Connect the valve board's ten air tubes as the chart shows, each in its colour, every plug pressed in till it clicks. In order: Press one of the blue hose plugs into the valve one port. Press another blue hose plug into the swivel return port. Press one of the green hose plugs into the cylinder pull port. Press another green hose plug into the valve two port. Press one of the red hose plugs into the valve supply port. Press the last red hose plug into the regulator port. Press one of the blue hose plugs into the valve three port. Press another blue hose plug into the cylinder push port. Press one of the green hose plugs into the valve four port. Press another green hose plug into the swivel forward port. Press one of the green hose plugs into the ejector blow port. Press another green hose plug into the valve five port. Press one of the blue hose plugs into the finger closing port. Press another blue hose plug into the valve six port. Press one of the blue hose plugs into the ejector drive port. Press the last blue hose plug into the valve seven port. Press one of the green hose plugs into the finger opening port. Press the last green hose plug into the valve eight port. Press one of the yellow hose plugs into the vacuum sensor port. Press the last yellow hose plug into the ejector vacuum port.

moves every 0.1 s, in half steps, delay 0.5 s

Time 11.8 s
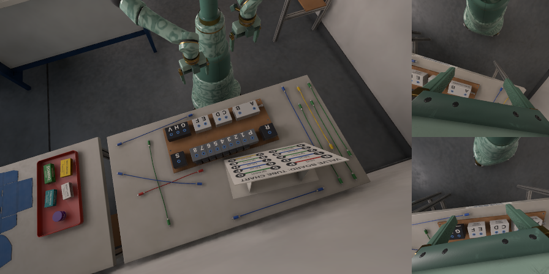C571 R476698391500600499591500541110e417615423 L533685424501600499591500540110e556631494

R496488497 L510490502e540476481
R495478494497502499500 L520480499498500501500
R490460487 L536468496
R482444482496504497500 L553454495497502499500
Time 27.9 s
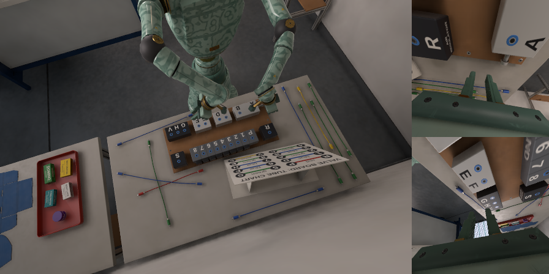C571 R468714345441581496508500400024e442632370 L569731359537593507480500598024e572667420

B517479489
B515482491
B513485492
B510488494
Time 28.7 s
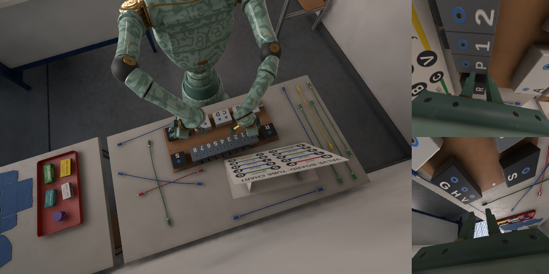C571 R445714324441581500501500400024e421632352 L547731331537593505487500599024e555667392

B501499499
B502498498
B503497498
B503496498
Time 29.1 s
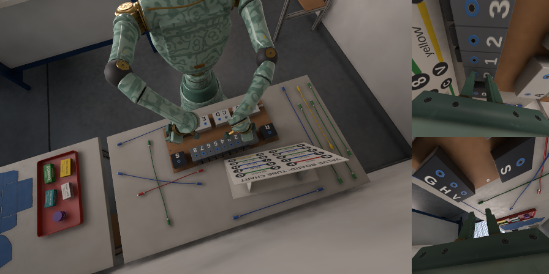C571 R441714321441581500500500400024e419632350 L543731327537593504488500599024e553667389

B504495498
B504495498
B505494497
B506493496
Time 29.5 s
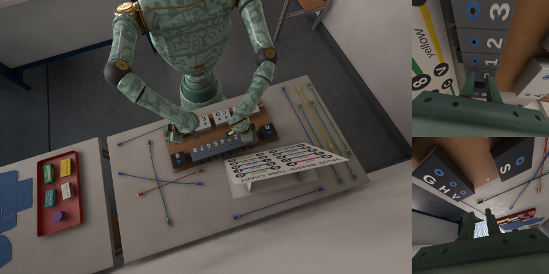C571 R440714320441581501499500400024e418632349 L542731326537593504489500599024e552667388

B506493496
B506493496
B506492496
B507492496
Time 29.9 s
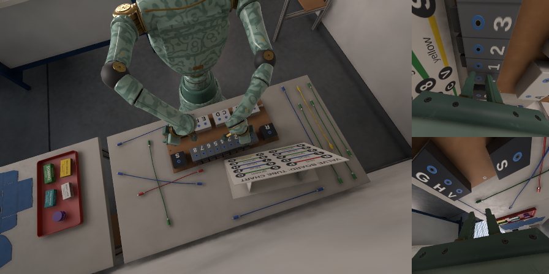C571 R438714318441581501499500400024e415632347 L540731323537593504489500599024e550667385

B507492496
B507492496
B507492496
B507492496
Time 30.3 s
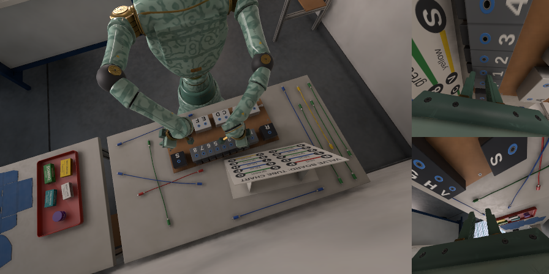C571 R434714315441581502497500400024e412632345 L536731319537593504490500600024e547667381

B507491496
B507492496
B507492496
B506492496
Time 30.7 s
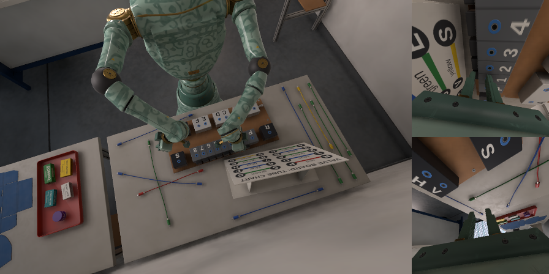C571 R430714312441581502496500400024e408632341 L532731314538593503492500600024e543667376

B506493496
B506494496
B505494497
B504495498
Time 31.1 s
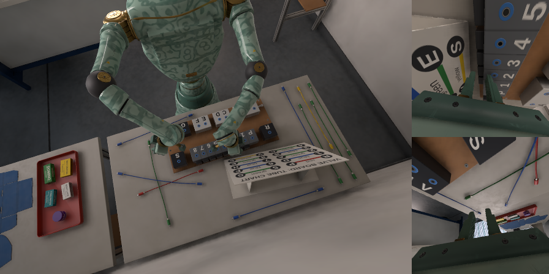C571 R425714309441581503495500400024e404632338 L527731310538593503493500600024e540667371

B504496498
B503496498
B502496498
B502497499
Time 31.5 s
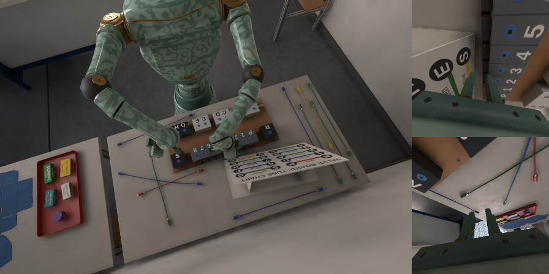C571 R421714306441581504494500400024e401632336 L524731306538593502494500600024e537667367

hold
hold
hold
B501500499
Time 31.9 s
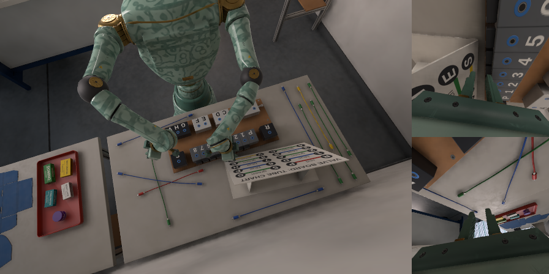C571 R419714304441581504493500400024e399632335 L522731304538593502494500600024e535667365

hold
B501499499
hold
B501498500
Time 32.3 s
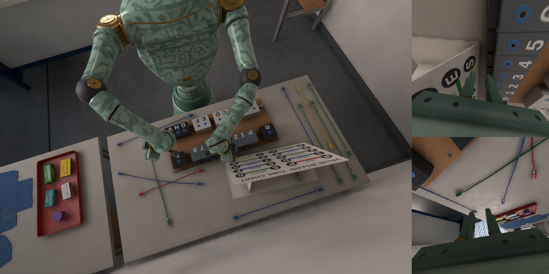C571 R419714304441581504493500400024e398632334 L521731303538593502495500600024e535667365

B501498499
B502498499
B502498499
B502497499
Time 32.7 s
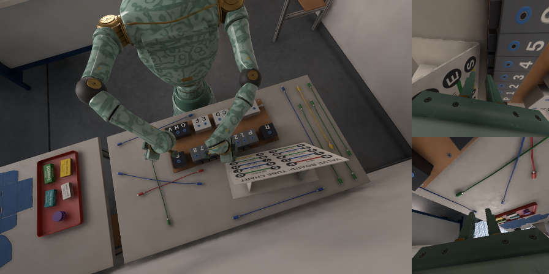C571 R418714303441581504493500400024e398632334 L520731302538593502495500600024e534667364

B502497498
B503497498
B503497498
B503497499
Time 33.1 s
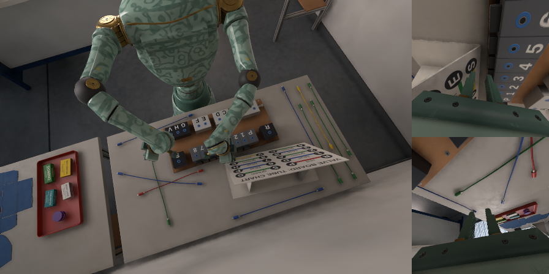C571 R417714303441581504493500400024e397632333 L519731302538593502495500600024e533667363

B503497499
B503496498
B503496498
B503496498
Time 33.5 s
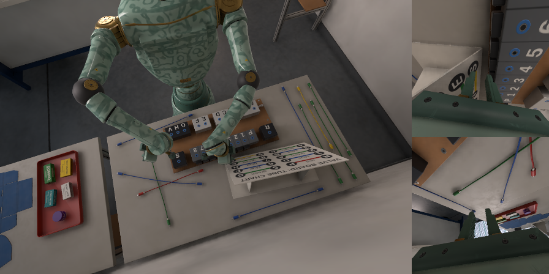C571 R415714302441581505492500400024e395632332 L518731300538593502496500600024e532667361

B504496498
B504496498
B503496497
B503496497
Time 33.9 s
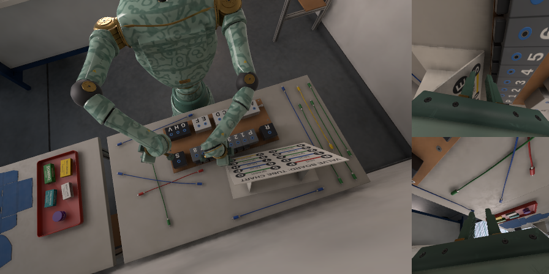C571 R414714300441581505492500400024e394632331 L516731298538593501496500600023e530667359

B504495498
B504495498
B504496498
B503496498
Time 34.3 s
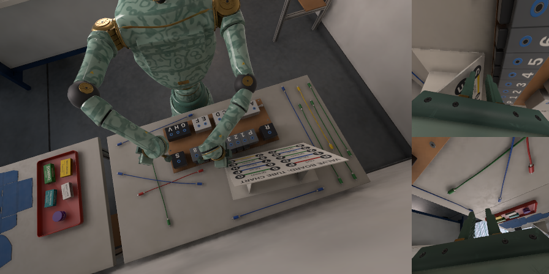C571 R412714299441581505491500400024e391632329 L514731296538593501497500600023e528667357

B503496498
B504496498
B504496498
B503496498
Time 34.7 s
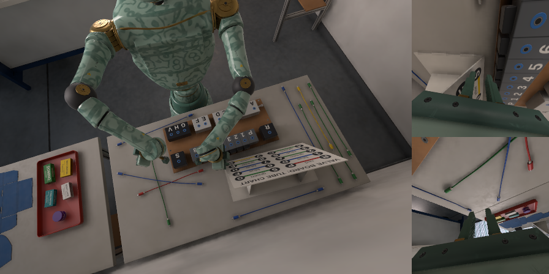C571 R409714297441581506490500400024e389632328 L511731294538593501497500600023e526667354

B503496498
B503496498
B503497498
B503497498
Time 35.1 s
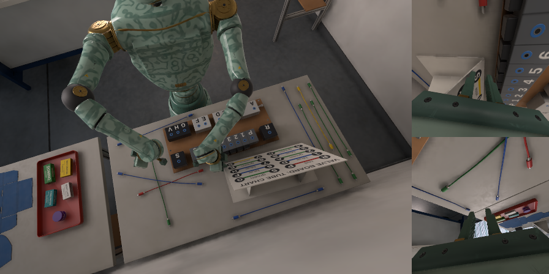C571 R407714296441581506490500401024e387632326 L509731292538593501498500600023e524667352

B503497498
B502497499
B502497499
B502497499
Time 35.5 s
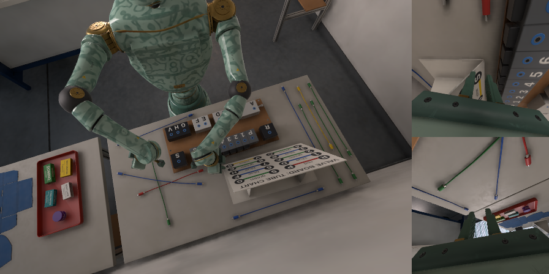C571 R405714294441581506489500401024e385632325 L507731290538593500498500600023e523667350

hold
B502498499
hold
B501499499
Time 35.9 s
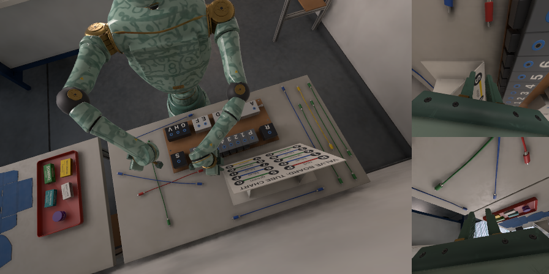C571 R403714293441581507489500401024e384632324 L505731288538593500499500600023e521667349

B501499499
hold
hold
B500499500
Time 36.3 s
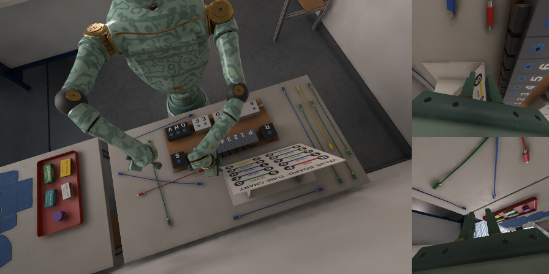C571 R402714292441581507489500401024e383632324 L504731287538593500499500600024e520667348

B502497499
B506493496
B511487493
B515482491
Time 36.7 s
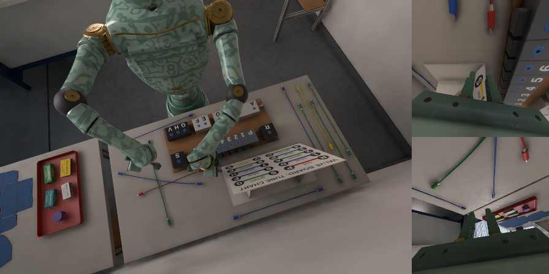C571 R401714292441581507488500401024e382632323 L503731286538593500499500600024e520667347

B518479489
B518478489
B518479489
B516482491
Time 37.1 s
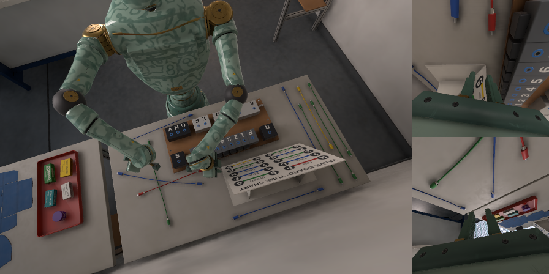C571 R399714291441581507488500401024e379632321 L501731284537593500500500600024e517667343

B512486493
B507491495
hold
hold
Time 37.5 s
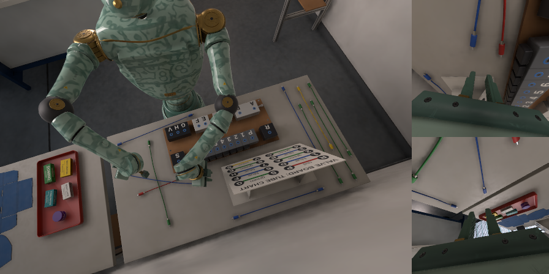C571 R387714283442581509485500401024e368632314 L488731273538593499503500600024e506667332

hold
hold
hold
hold
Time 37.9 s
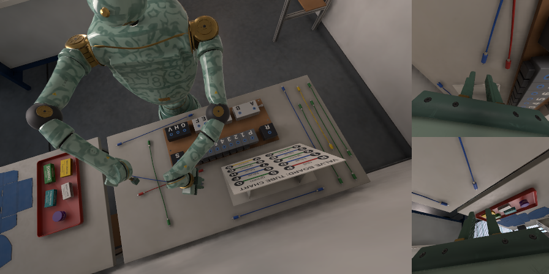C571 R379714279442581511483500402024e363632311 L481731267538593498505500600024e501667327

hold
R497508504 L496498502
R491522504 L492498502
R487540506500502500500 L487498502
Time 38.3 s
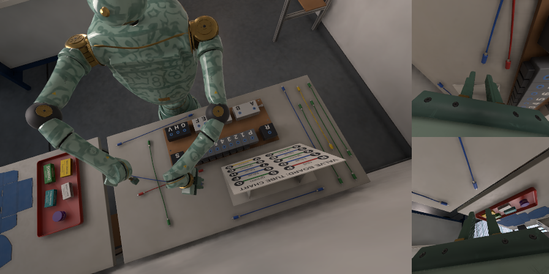C571 R380714279442581510483500402024e363632311 L481731267538593498505500600024e501667327

R486552507e483548497 L487498502
R488556508 L487500502500502500500
R489550505 L490500502
R495532503 L495498503
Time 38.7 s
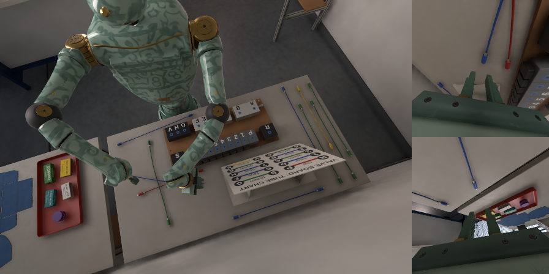C571 R379715279442581510483500402024e362634311 L481731268538593498505500600024e501667327

R499518503
R501508502
hold
hold
